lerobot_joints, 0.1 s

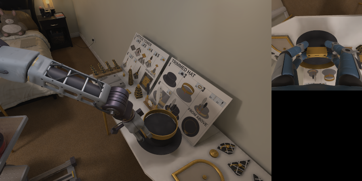R joints 7 40 79 19 42 -133, 1043 -33 155, 36 17 -92, -42 91 0, 43, tips 18 -30 146, 18 30 146, -18 35 147, -18 -35 147. Torso joints 334. Base. Camera 989 -468 764, 5 76 -65, 100 -8 -1
{"j1.pos": 6.7, "j2.pos": 39.8, "j3.pos": 79.5, "j4.pos": 18.5, "j5.pos": 41.8, "j6.pos": -133.2, "grip.pos": 34, "thumb_x.pos": 18.4, "thumb_y.pos": -29.7, "thumb_z.pos": 146.2, "index_x.pos": 18.4, "index_y.pos": 29.6, "index_z.pos": 146.1, "middle_x.pos": -18.4, "middle_y.pos": 34.7, "middle_z.pos": 146.9, "ring_x.pos": -18.4, "ring_y.pos": -34.7, "ring_z.pos": 146.9, "t1.pos": 333.9, "forward.pos": 0.0, "left.pos": 0.0, "turn_left.pos": 0.0}

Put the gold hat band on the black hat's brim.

{"j1.pos": 6.6, "j2.pos": 40.8, "j3.pos": 80.5, "j4.pos": 19.3, "j5.pos": 39.9, "j6.pos": -134.2, "grip.pos": 35, "thumb_x.pos": 18.4, "thumb_y.pos": -29.9, "thumb_z.pos": 146.2, "index_x.pos": 18.4, "index_y.pos": 30.4, "index_z.pos": 145.9, "middle_x.pos": -18.4, "middle_y.pos": -5.8, "middle_z.pos": 131.9, "ring_x.pos": -18.4, "ring_y.pos": 5.8, "ring_z.pos": 131.9, "t1.pos": 333.9, "forward.pos": 0.1, "left.pos": 0.0, "turn_left.pos": 0.0}
